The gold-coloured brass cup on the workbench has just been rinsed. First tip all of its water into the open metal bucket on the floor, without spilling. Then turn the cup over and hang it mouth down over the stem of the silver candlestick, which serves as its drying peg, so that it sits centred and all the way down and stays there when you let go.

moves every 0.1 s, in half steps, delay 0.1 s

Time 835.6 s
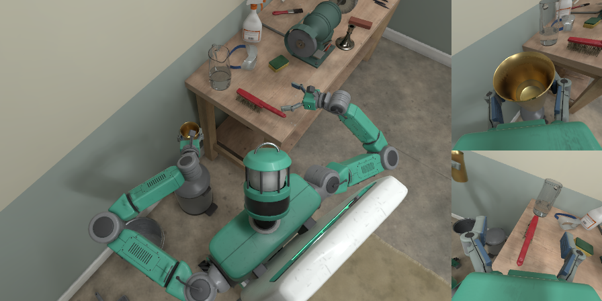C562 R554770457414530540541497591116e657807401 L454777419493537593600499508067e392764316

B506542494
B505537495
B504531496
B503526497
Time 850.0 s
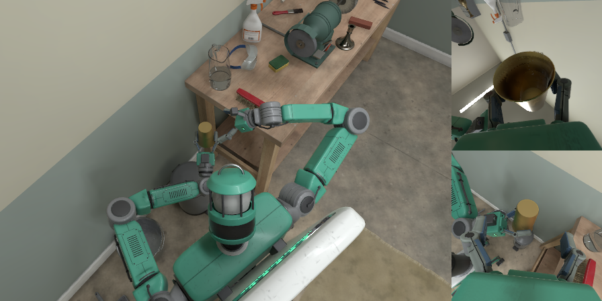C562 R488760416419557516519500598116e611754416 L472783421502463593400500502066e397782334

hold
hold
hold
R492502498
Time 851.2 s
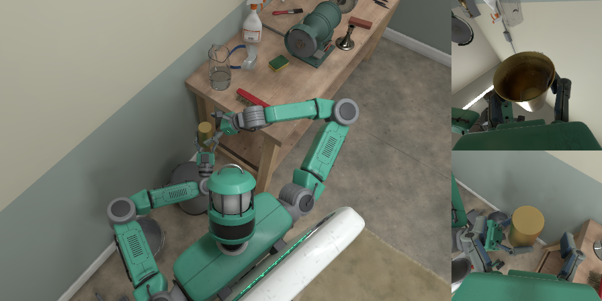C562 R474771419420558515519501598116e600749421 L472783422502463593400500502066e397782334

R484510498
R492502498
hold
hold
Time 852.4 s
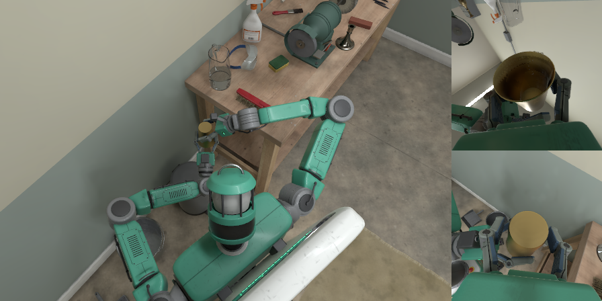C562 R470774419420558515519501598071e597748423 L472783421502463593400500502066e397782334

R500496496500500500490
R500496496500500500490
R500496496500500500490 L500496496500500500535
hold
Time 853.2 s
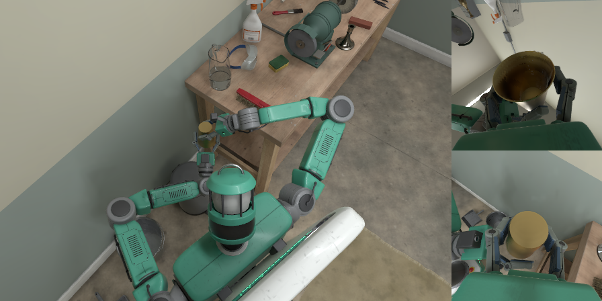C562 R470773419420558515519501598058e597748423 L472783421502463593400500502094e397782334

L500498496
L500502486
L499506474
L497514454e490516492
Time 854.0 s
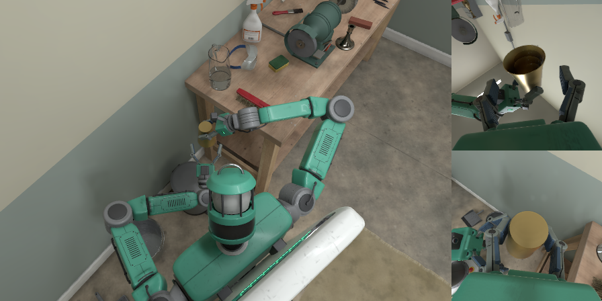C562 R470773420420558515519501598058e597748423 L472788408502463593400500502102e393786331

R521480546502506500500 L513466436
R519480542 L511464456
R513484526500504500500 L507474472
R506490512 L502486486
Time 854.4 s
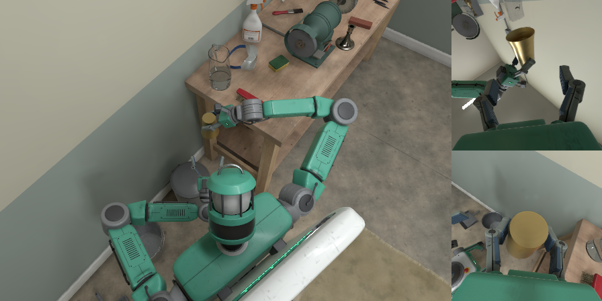C562 R474770429420557518522500598058e601750421 L474783394502464593400500502102e391784330

hold
L500496496
hold
hold
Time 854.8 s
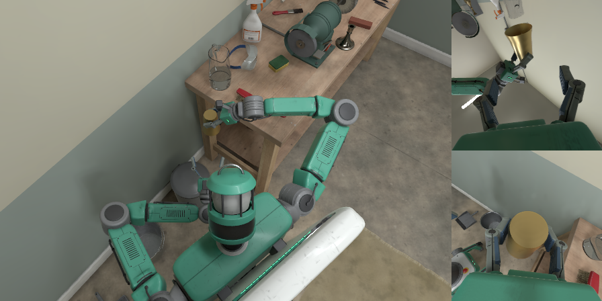C562 R475769431420557519523500597058e601751421 L474782392501464593400500502102e392784330

hold
hold
B500497500
B499491499
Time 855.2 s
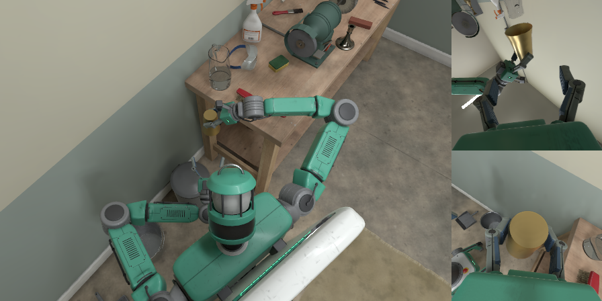C562 R475769431420557519523500597058e601751421 L474782392501463593400500502102e392784330

B498484499
B497477498
B497470497
B496464497
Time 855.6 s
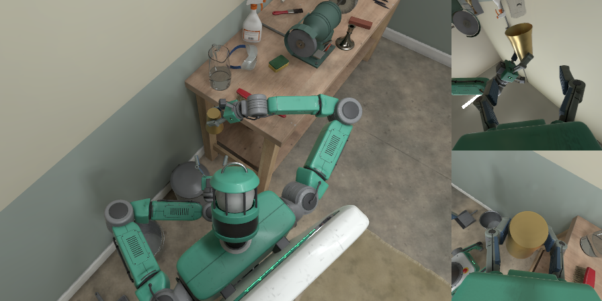C562 R480769434420558519523500597058e608751424 L479782395502463593400500502102e397784334

B496459496
B495454496
B494449495
B493444495
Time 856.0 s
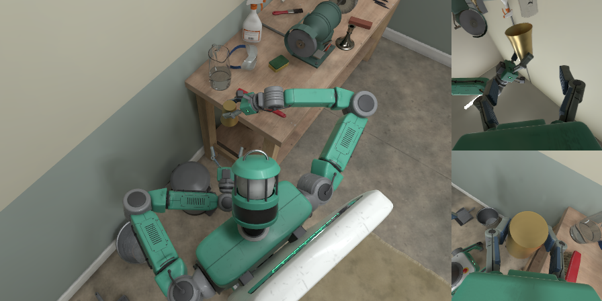C562 R497769444421557520524500597058e624751432 L496782405503463593400500503102e413784345

R504496498 B493440494
B493437494
B493434494
B492431494
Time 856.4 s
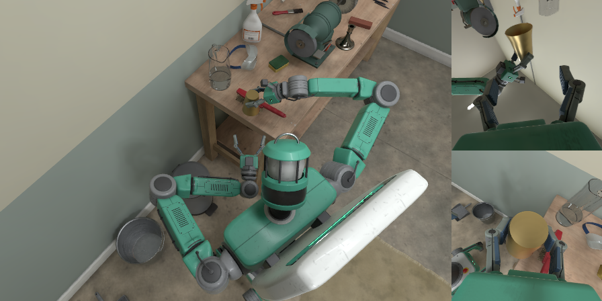C562 R522769458421557521526500597058e648751444 L520782419504463593400500505102e436784360

B492429493
B492429493
B492428493
B492428494
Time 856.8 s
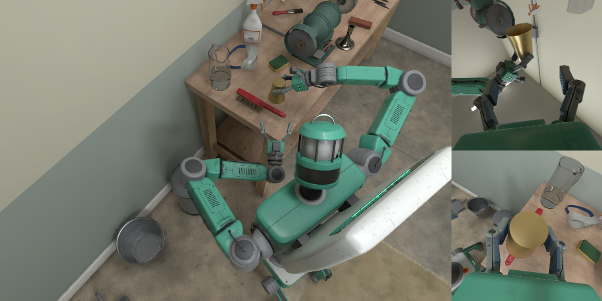C562 R551769474421557523528500596058e677751457 L549782435506463593400500507102e463784378

B492429494
B492431493
B492434493
B493437494
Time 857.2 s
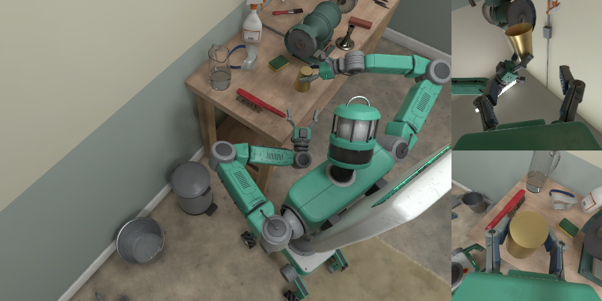C562 R582769490422557524530501595058e707751470 L578782451508464593400500509102e491784395

B493439495
B494443495
B494448495
B495453495
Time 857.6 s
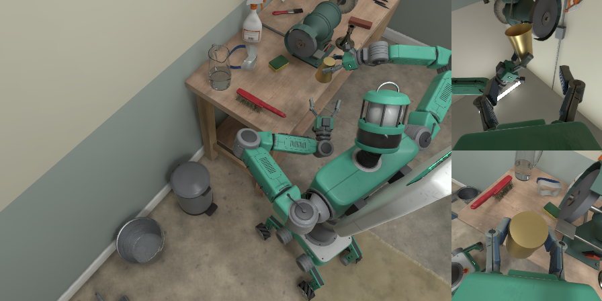C562 R608769503422557526531500595058e732750481 L603782464510463593401500510102e515784410

B495458496
B496464497
B497470497
B498476498
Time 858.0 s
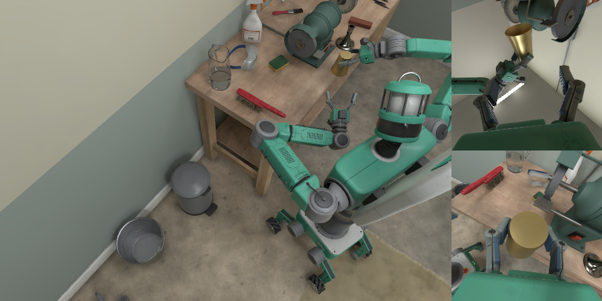C562 R626769512422557526533501595058e750750489 L622782473511464592401500512102e532784419

B498483498
B498490499
hold
hold
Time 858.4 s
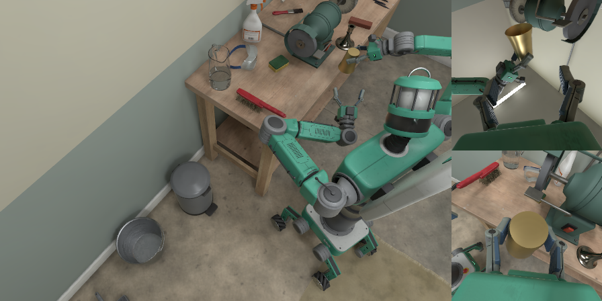C562 R634769515422557527533501594058e758750492 L629782477511464592401500512102e540784423

hold
hold
hold
hold
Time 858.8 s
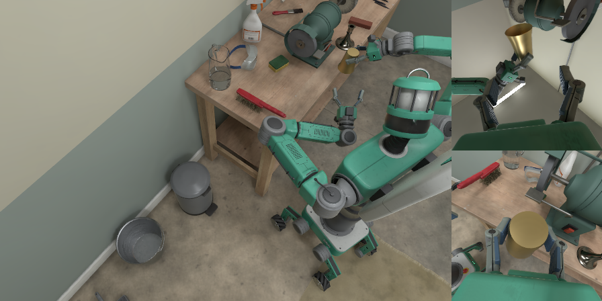C562 R633769515423557527533500594058e758750492 L628782476511463592401500512102e540784423

R506498510500502500500
R511496524502504500500
R519498546502508500500
R525498563502510500500
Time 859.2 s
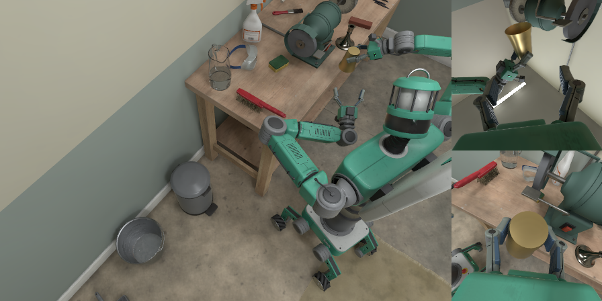C562 R635769518423557528534500594058e759751491 L629782476511463592401500512102e540784424

R532498583502514502500
R536500595502516502500
R538500599502518500500
R536500599504518500500
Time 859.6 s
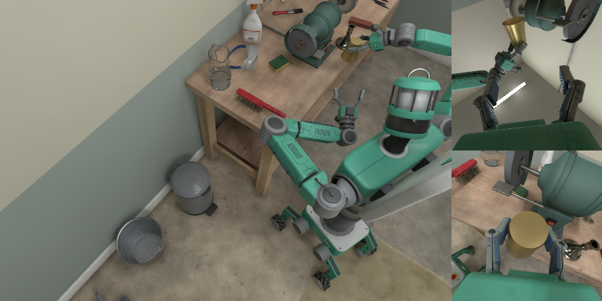C562 R642770536425556536543499590058e761754491 L629782476511463592401500512102e540784424

R534498601504518500500
R534500601504516502500
R532500601502516502500
R530500601502518500500
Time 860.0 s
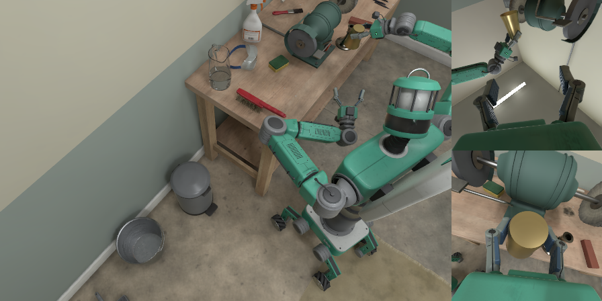C562 R649771559430555546554498584058e760755492 L629782476511463592401500512102e540784424

R526500601504518500500 L498496496
R524498601504518500500
R522500592502516500500
R518498576502514500500
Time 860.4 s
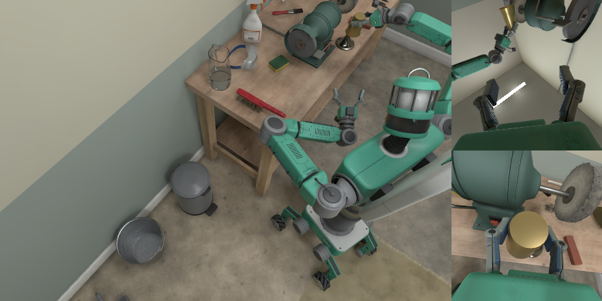C562 R656773582437555555564497577058e753754496 L629782476511463592401500512102e540784424

R513496552502510500500
R507494530502506500500
R502494512
hold
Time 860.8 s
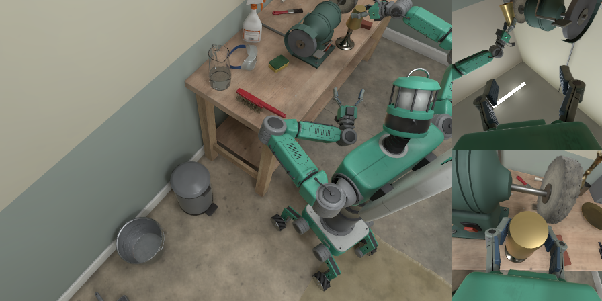C562 R659773595441554560569497572058e747753499 L629782476511463592401500512102e540784424

hold
hold
hold
R498494496
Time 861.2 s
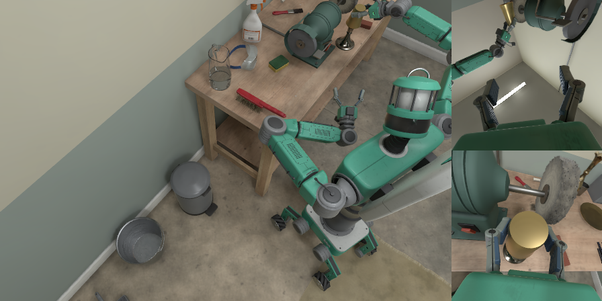C562 R659773596441554560570497572058e747753499 L629782476511463592401500512102e540784424

hold
R498498494
R498506494
R498518496
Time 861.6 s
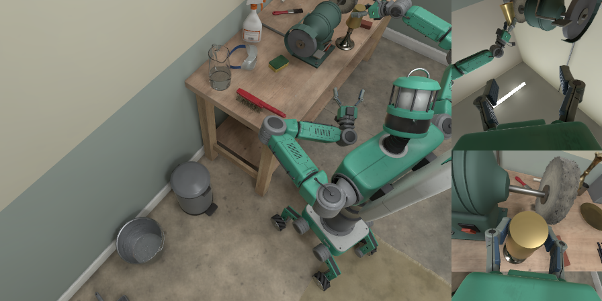C562 R659773596441554560570497572058e747753499 L629782476511463592401500512102e540784424

R496534498
R496548498498500500500
R496556500496500500500
R498562500496500500500
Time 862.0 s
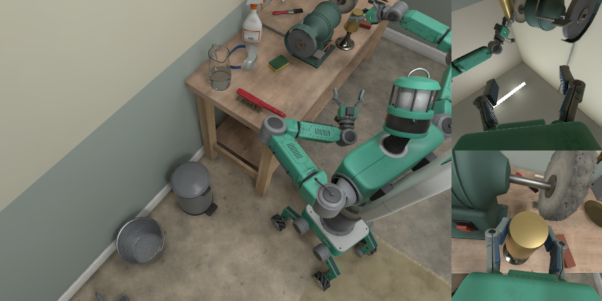C562 R658781596441554560570497572058e747755500 L629782476511463592401500512102e540784424

R500560498496500498500
R500554496496500498500
R500542496
R500530496498500500500
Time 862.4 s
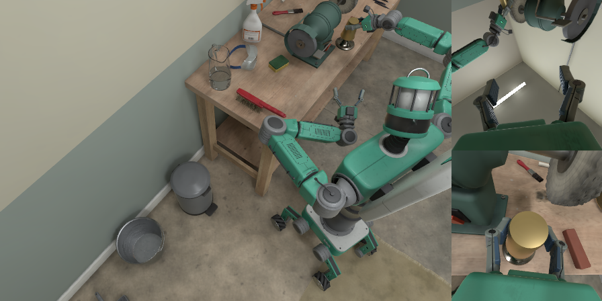C562 R658795597441557558570499572058e746759501 L629782476511463592401500512102e540784424

R500520494
R500512496
R500510496
R498508496
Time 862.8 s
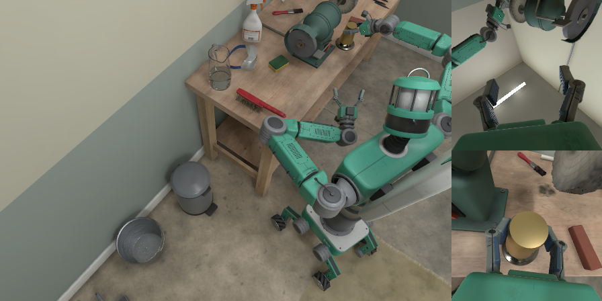C562 R658801597441557557570500572058e746761502 L629782476511463592401500512102e540784424

hold
hold
hold
R500502496500502500540
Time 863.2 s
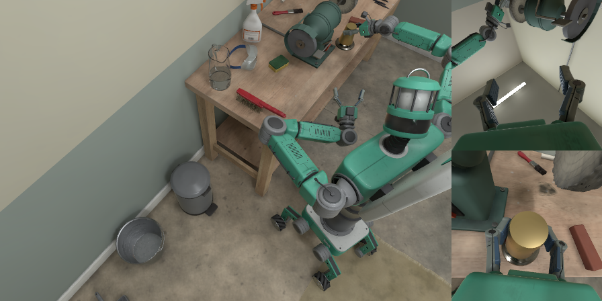C562 R658802597441557557570500572058e746761502 L629782476511463592401500512102e540784424

R500502496500502500540
R500502496500500500540
R500502496500500498540
R500498496502500500536
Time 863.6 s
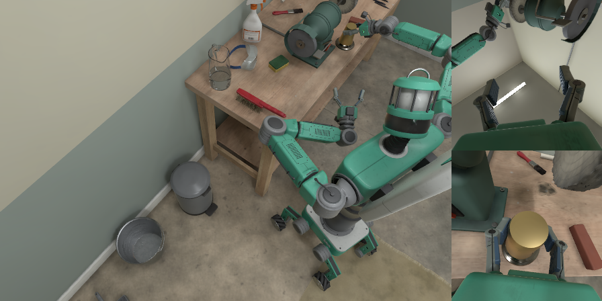C562 R658803596441557557570500571063e746761502 L629782476511463592401500512102e540784424

hold
R500494494500500500500
R504490490
R512482484
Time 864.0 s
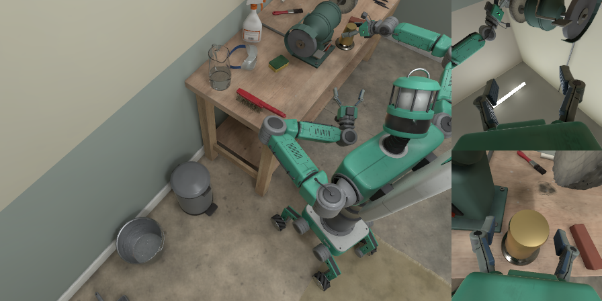C562 R659803596441557557570500571099e746761502 L629782476511463592401500512102e540784424

R523472471
R535460461
R547450451
R553444445
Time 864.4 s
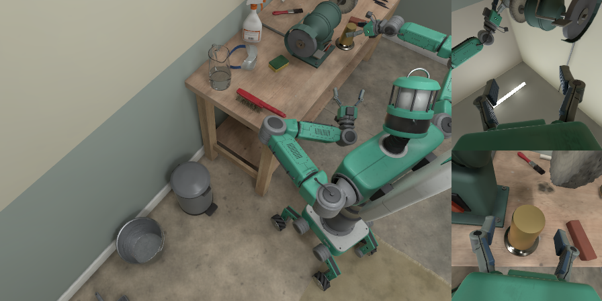C562 R663798592442557558570500571099e753761498 L629782476511463592401500512102e540784424

R549448447
R541454455
R527466467
R517478478
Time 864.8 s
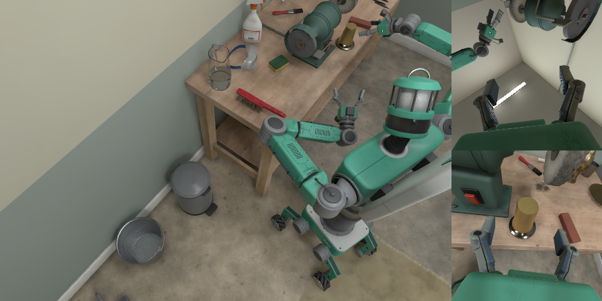C562 R674787581442557558570500571099e765763490 L629782476511463592401500512102e540784424

R508486488
hold
hold
hold
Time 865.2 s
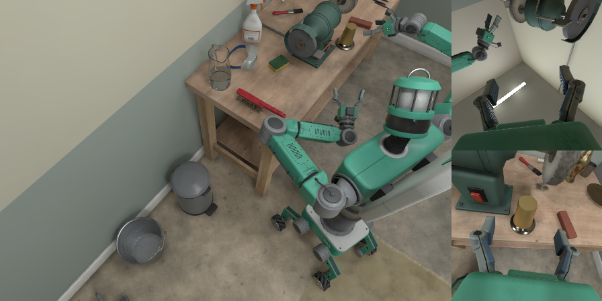C562 R677785579442557557570500571099e768764488 L629782476511463592401500512102e540784423

hold
hold
R498496496
hold
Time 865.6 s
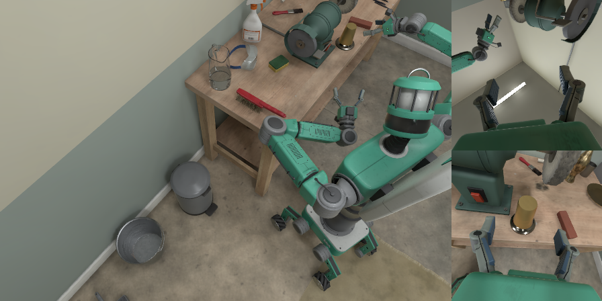C562 R677785579442557557570500571099e768764488 L629782476511463592401500512102e540784424

hold
hold
hold
hold
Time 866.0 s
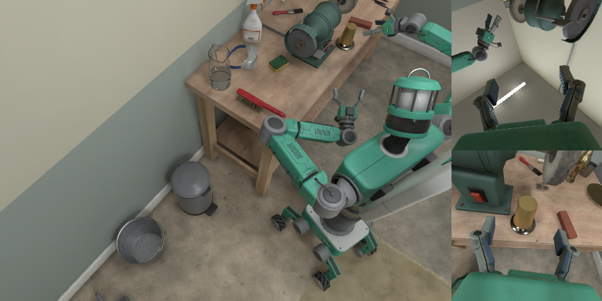C562 R677785579442557557570500571099e768764488 L629782476511463592401500512102e540784424

hold
hold
hold
hold
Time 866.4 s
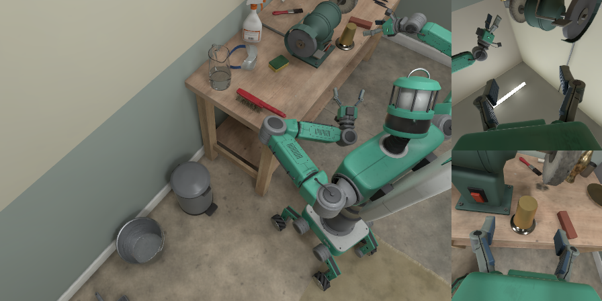C562 R677785579442557557570500571099e768764488 L629782476511463592401500512102e540784424

hold
hold
hold
hold
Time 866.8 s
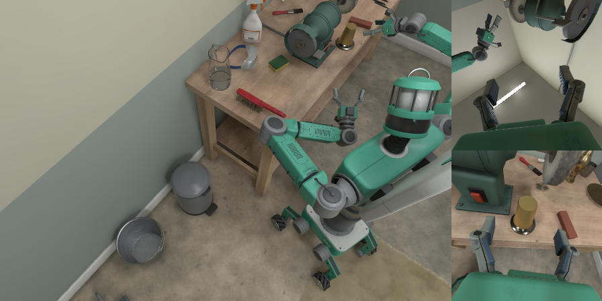C562 R677785579442557557570500571099e768764488 L629782476511463592401500512102e540784424

hold
hold
hold
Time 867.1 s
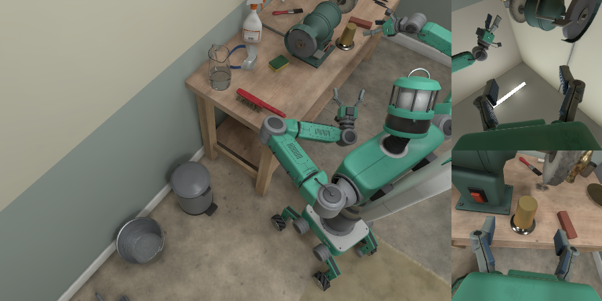C562 R677785579442557557570500571099e768764488 L629782476511463592401500512102e540784424

hold
hold
hold
hold
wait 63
done
